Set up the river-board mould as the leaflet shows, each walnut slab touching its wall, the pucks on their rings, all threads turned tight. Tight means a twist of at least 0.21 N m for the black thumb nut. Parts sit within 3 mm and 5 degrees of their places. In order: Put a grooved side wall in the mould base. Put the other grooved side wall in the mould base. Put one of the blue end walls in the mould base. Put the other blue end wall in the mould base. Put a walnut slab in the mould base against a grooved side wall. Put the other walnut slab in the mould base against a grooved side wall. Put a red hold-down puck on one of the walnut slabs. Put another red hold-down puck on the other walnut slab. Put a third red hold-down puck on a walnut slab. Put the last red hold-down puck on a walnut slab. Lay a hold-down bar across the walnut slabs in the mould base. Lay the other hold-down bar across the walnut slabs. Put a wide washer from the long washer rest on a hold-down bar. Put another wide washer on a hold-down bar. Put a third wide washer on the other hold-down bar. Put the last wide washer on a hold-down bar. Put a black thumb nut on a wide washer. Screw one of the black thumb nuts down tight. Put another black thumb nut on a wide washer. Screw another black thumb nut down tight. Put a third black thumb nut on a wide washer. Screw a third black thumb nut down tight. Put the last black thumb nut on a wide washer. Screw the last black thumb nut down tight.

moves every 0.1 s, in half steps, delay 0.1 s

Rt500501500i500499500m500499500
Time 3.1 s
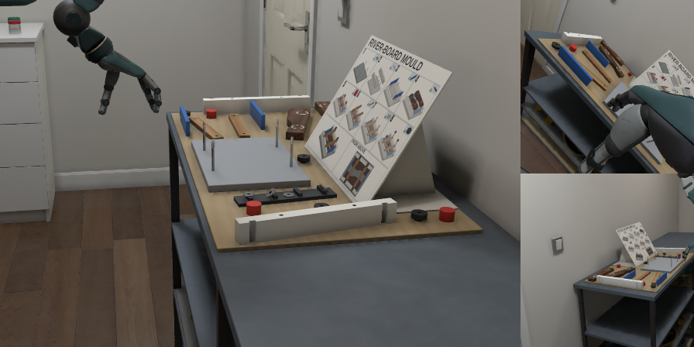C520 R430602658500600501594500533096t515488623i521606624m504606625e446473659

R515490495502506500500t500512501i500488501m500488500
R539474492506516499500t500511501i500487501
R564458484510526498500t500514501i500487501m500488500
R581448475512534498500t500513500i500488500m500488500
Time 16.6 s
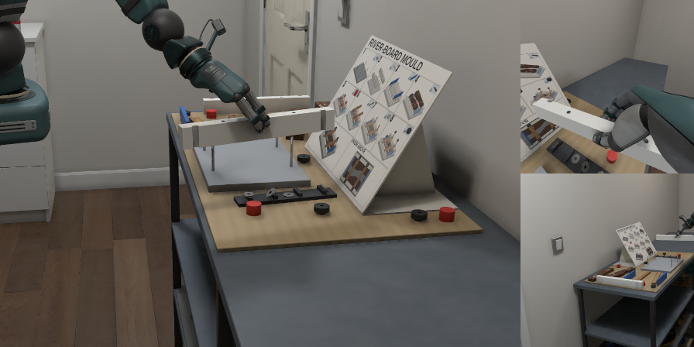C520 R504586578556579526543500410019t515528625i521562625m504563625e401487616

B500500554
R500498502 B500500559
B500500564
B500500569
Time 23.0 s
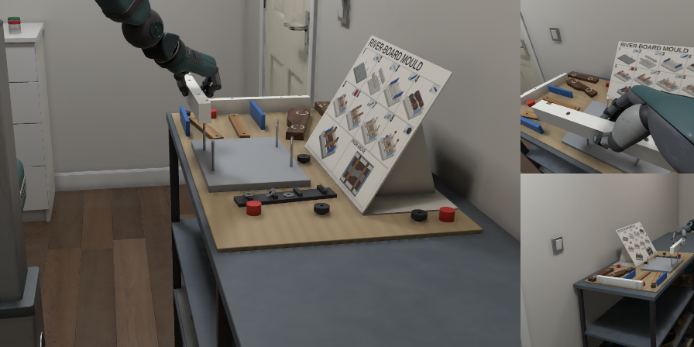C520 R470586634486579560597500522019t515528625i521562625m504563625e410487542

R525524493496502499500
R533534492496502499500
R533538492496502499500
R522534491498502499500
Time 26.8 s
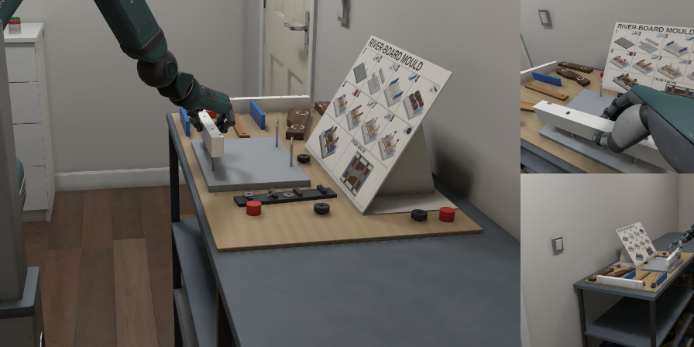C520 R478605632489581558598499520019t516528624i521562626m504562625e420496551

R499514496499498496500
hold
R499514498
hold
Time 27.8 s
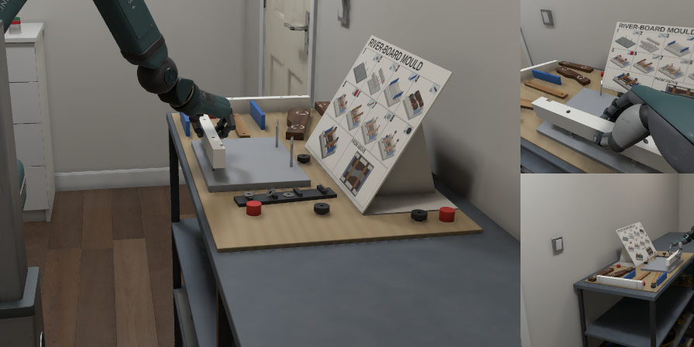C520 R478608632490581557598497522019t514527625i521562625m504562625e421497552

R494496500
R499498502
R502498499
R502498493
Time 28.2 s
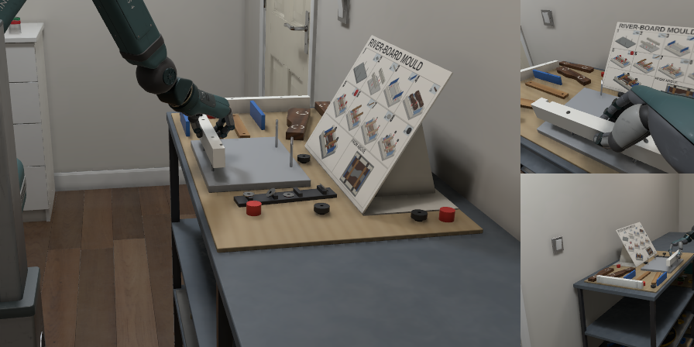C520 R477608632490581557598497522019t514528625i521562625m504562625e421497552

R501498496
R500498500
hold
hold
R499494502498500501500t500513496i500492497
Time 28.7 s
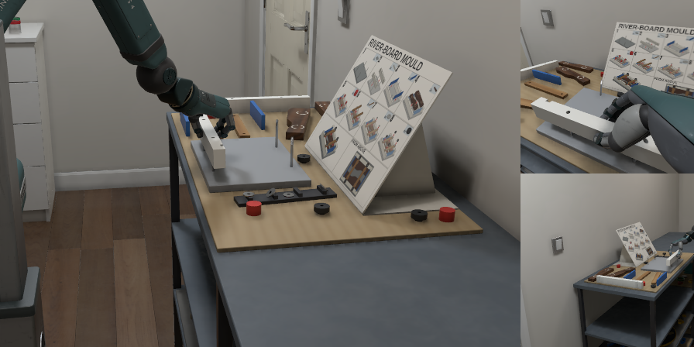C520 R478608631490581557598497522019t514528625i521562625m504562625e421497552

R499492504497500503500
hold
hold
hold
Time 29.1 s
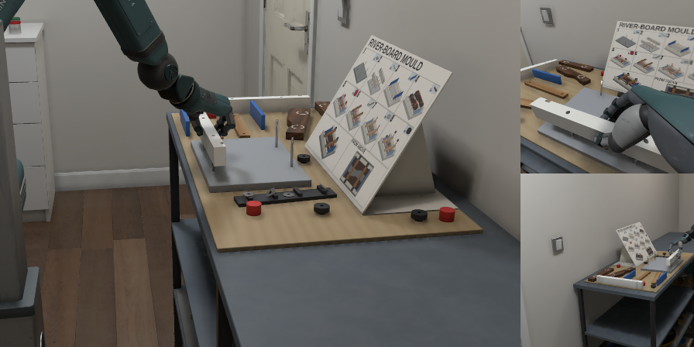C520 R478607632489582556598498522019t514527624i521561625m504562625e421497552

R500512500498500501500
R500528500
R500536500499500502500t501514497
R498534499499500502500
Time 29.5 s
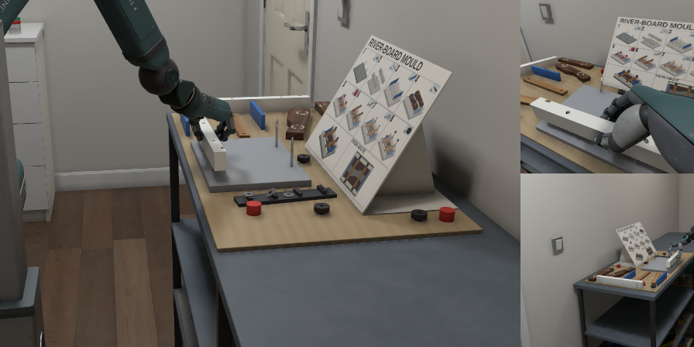C520 R478611631488582555598499522019t514527624i521561625m504562624e422498553

R498528499
R498522499
hold
R498502499
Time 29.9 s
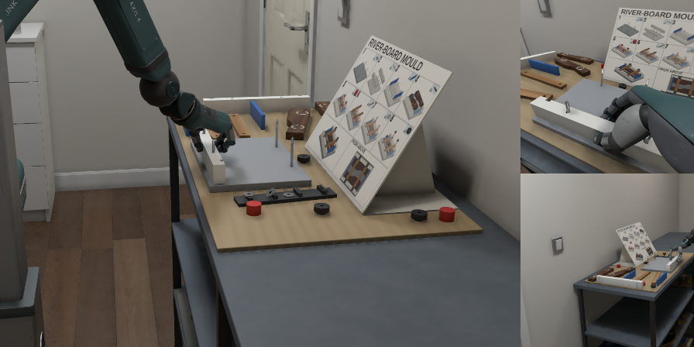C520 R478616631488583555598500522019t514528625i521562625m504562625e424501556

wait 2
R498502501t501507498i500496499m500497499
Rt500499500i500499500m500499500
Rt500498500i500502500m500502500
Rt500496500i500504500m500504500
Rt500495500i500507500m500507500
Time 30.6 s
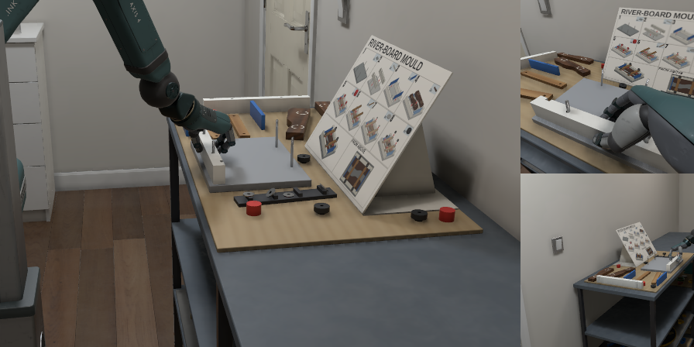C520 R477616631488583555598500522023t514526625i521564625m504564625e424502556

R500500500i500507500m500507500
Rt501499500i500504500m500504500
hold
hold
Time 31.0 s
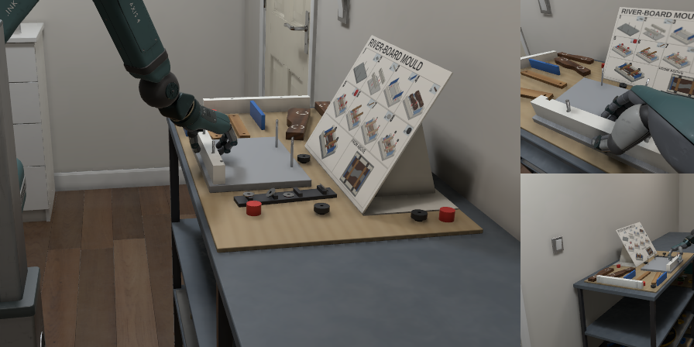C520 R477616631488583555598500522033t515523625i521571625m504571625e424502556

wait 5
R500488500
R500468500
R501454496498498499500
R501452489493494496500
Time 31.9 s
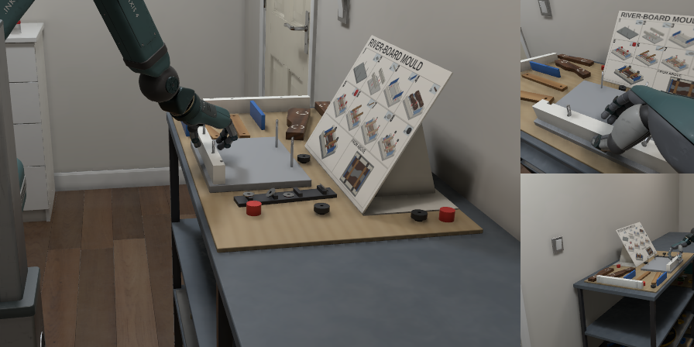C520 R477614631488583555598500522033t515523625i521571625m504571625e423500555

R503462482487490491500
R505474474480484489500
R506482465475480486500
R506486463473476485500
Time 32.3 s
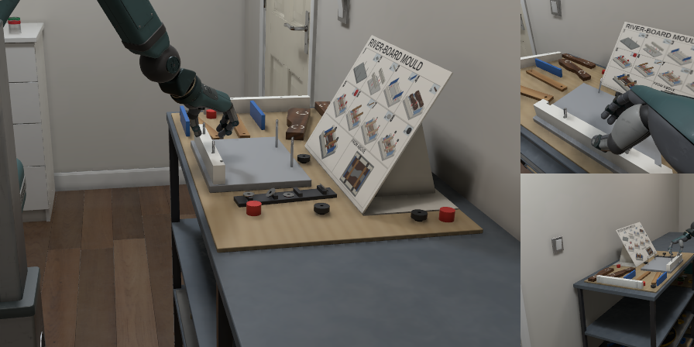C520 R478606628489588547596497529033t515523625i521571625m504571625e420495549

R506486463473476485500
R504486463473476487500
R503486462473476487500
R501486462475474486500
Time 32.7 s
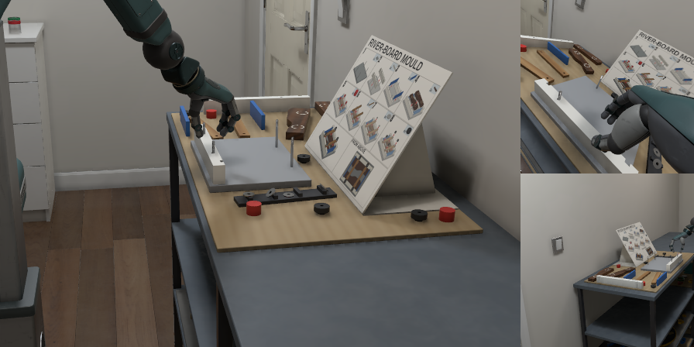C520 R479603618492596525588495547033t515523625i521571625m504571625e418491545

R502486464476474488500
R502486464476474488500
R503488468478476490500
R501492475481480493500
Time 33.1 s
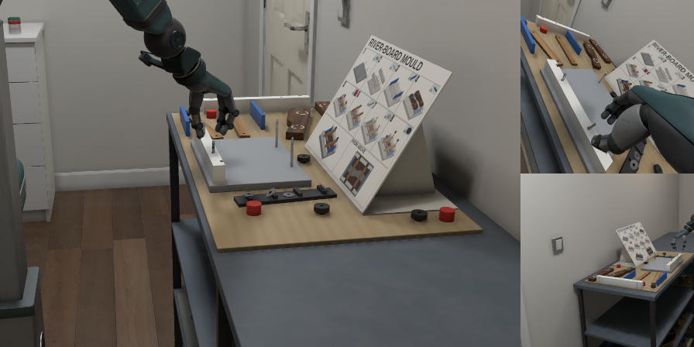C520 R480600610498600507577497564033t515523625i521571625m504571625e415489540

R499494484489488497500
hold
hold
R502500499500500500500
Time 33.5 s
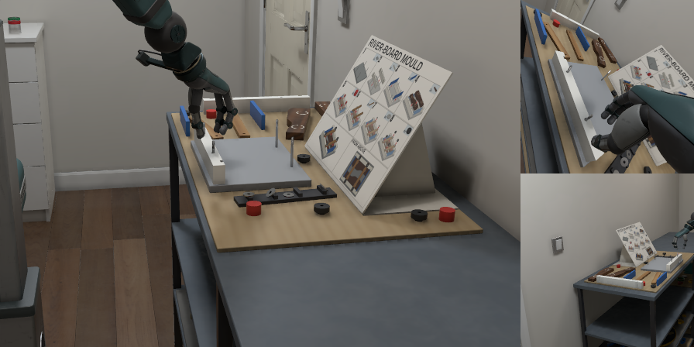C520 R480599606500600500572500569033t515523625i521571625m504571625e414488538

hold
R500500500t500499500i500502501m500499500
Rt500492501i499510502m500491496
Rt500479501i497521501m501479479
Rt500473500i495529498m502474459
Rt500473497i495522497m502482459
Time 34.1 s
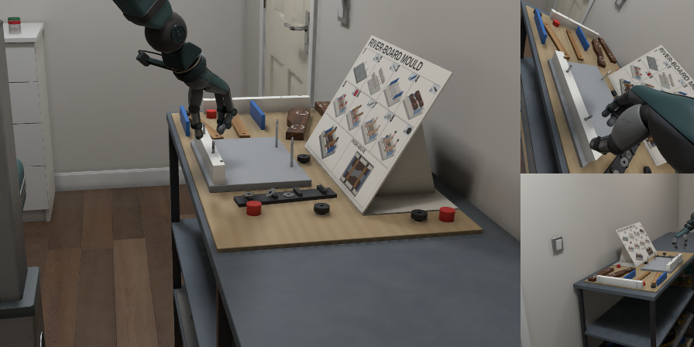C520 R480599606500600500572500569040t515515626i520581627m505560619e414488539

Rt500482497i497515497
Rm501500488
hold
Rm500501497
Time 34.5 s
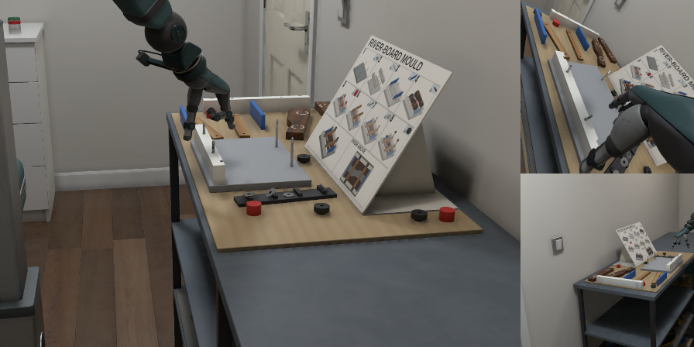C520 R480599606500600500572500569071t515488623i516605624m507543578e414488538

R509500508499496496500t500511502i499488502
R526500524495488491500t500516502
R541500540492480486500t500515501i500487501
R552502549490474480500t500510500i500489500
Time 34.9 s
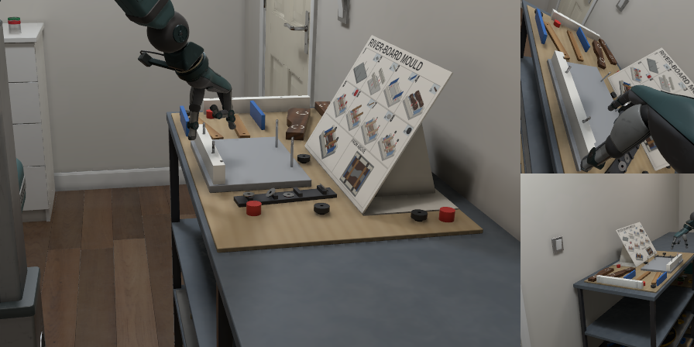C520 R482599608503600499569499572058t515497625i515596626m507544575e416489540

R558502554491470478500t500509500i500490500
R560500555491470476500t500512500i500489500
R562500555489472476500t500511500i500489500
R562500555489472476500t500498500i500499500
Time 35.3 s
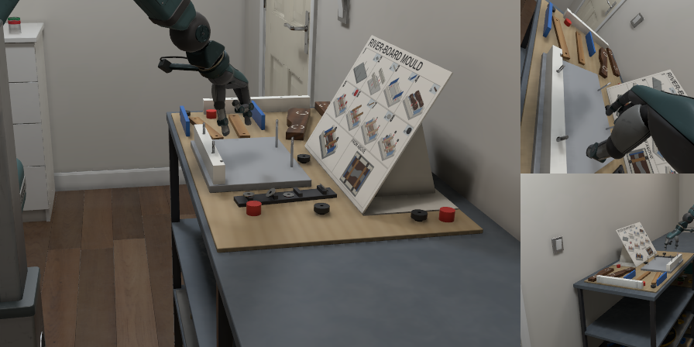C520 R494599619519598494553495584039t515510625i515583626m507544575e422495547

R562502555490472474500t500502499i500496499m500500499
R562502555490472474500i500497500
R563502552488474474500t500503500i500496500
R563500552488474474500t500499500i500499500
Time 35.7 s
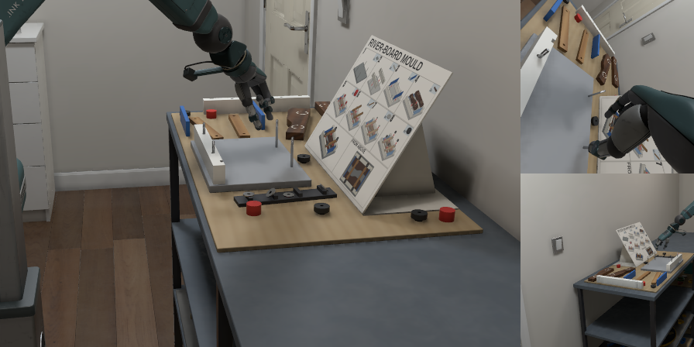C520 R508600630537593491534495594031t515514624i515577625m507544574e429503554

R561514551490476474500t500506500i500494499
R558536548490478474500t500503500i500499500m500500501
R544556537492482479500t500505500i500496500m499500500
R525560520t500501500i500503500
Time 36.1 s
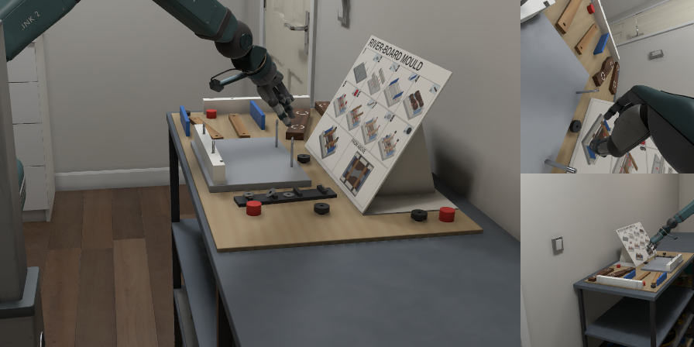C520 R522602641554584492517499599025t515518624i515573625m507544574e436515561

R506546507499496496500t500499500i500502500
R500522500t500499500
hold
Rm501500500
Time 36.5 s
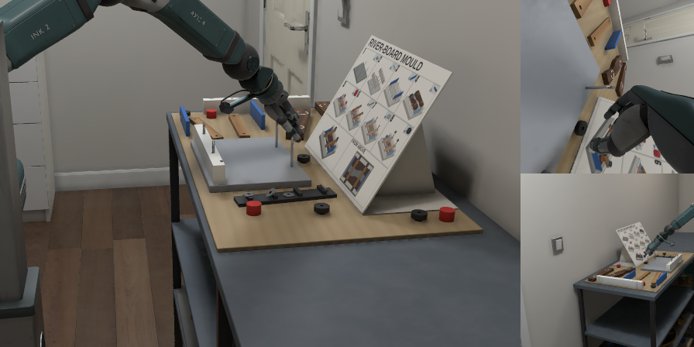C520 R525612643559581492512501599026t515519624i515575625m506544574e440523565

hold
R504512499500502500500
R514534498
R518548499502504501500
R516548499
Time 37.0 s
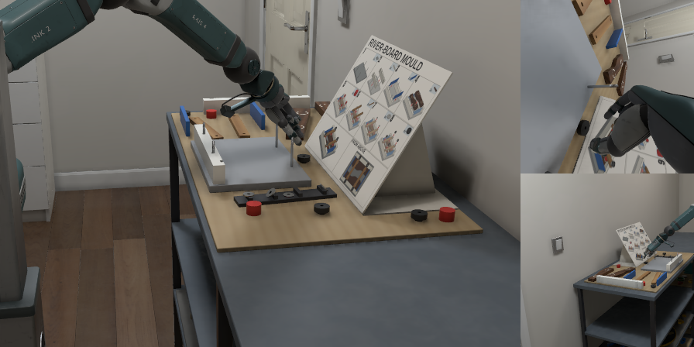C520 R526615643559581492513500599026t515518624i515575625m507544574e441525565

R508540500
R504534499500500500500
R502524499
R500512500
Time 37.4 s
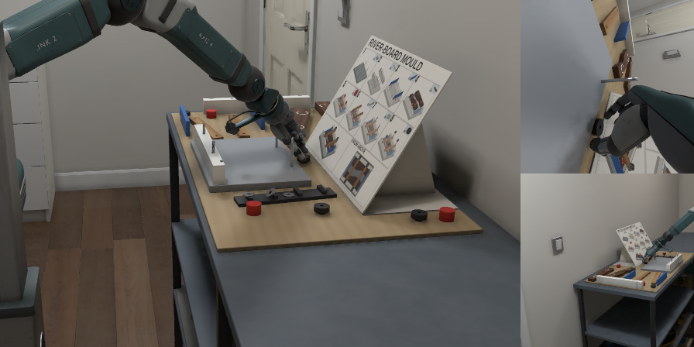C520 R529623643558581492515500599026t515518624i515575625m507544574e443531567

hold
hold
Rt500505500i500495500
hold
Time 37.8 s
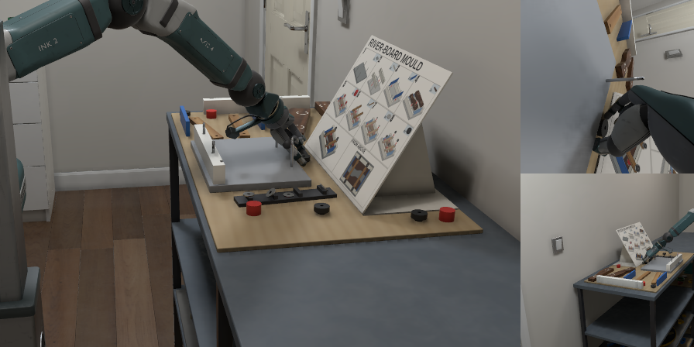C520 R529625643558581492515500599026t515518624i515575625m507544574e444532567

Rt500505500i500495500
Rt500504500i500495500
Rt500504500i500495500
Rt500504500i500495500
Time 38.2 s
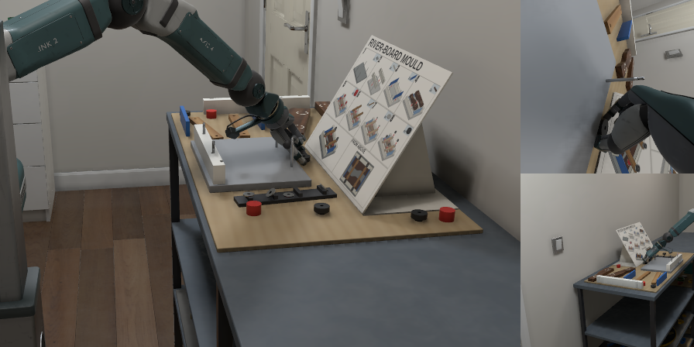C520 R529625643558581492515500599017t515524624i515569625m507544574e444532567

Rt500505500i500495500
Rt500501500i500499500
Rt501504499i501495499
Rt501508498i501492498m500500497
hold
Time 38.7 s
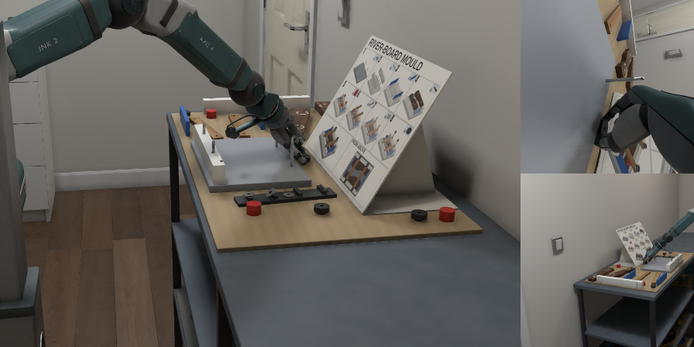C520 R529625643558581492515500599014t515526625i515566626m507544574e444532567

Rt501509498i501491498m500500497
Rt500509498m500500497
Rm500500497
Rm500500497
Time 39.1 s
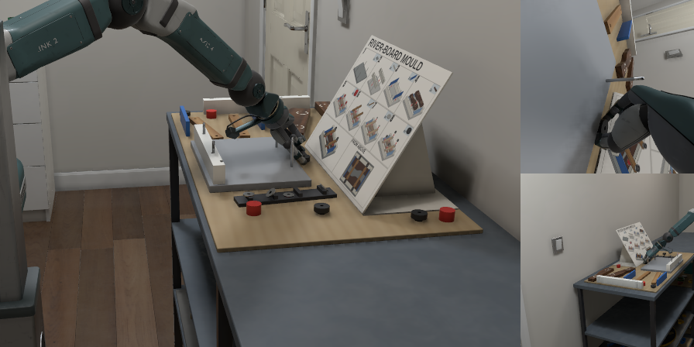C520 R529625643558581492515500599013t515527624i515565626m507544570e444532567

R500490500
R500474500m500500497
R500454500
R500436500
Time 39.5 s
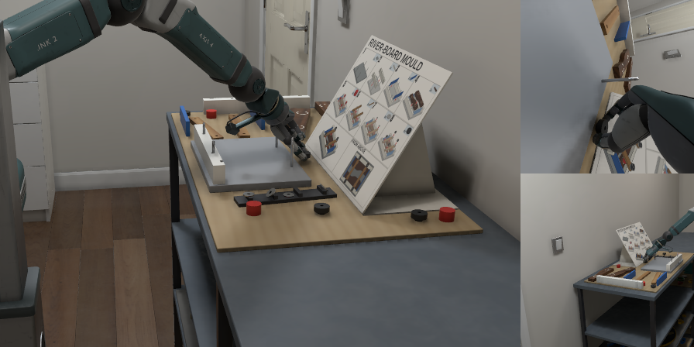C520 R529622643558581492515500599013t515527624i515565626m507544566e443531567

R502430487500502500500t501509498m500500497
R505430461500504500500
R509446433500508500500
R513476409500512500500
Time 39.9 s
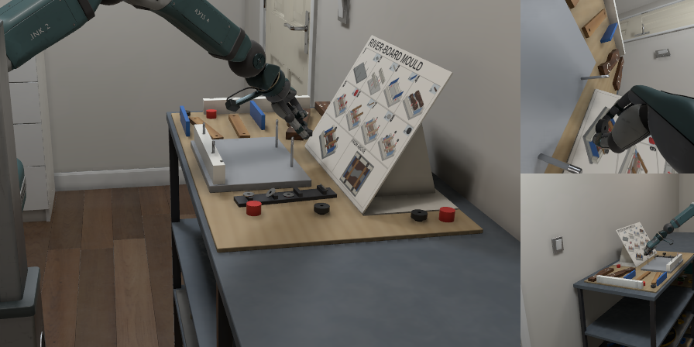C520 R529608638558581491517499599013t515527624i515565626m507544563e441522563

R512502399498514501500
R510512393498514501500
R505512390500514500500
R503512389500514500500
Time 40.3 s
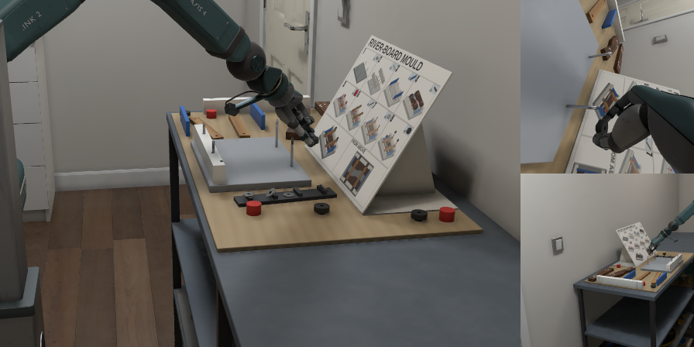C520 R531608617557581485526499597012t515527624i515565626m507544563e440512554

R499512390498514501500
R495512391498514501500
R491512392500516500500
R489512391500516500500
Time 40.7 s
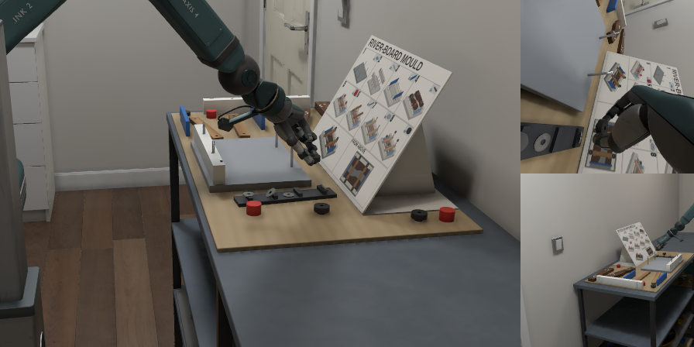C520 R530610595555581480535500594012t515527624i515565626m507544563e439505545

R485512392498516501500
R479514394498514501500
R475514395498516501500
R471512394498516501500
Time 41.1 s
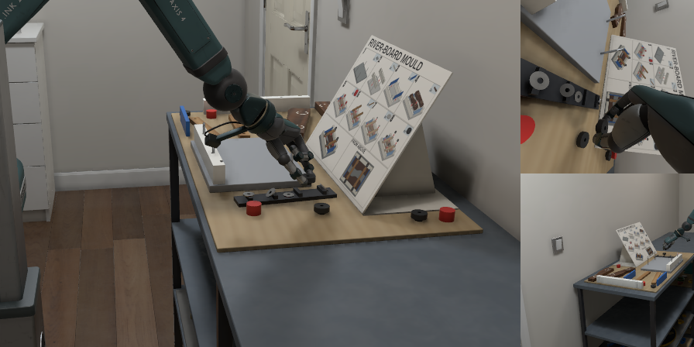C520 R526613573553581474545500589012t515527624i515565626m507544563e438500537

R468512397498516501500
R465514402500516500500
R470518419500514500500
R480524445
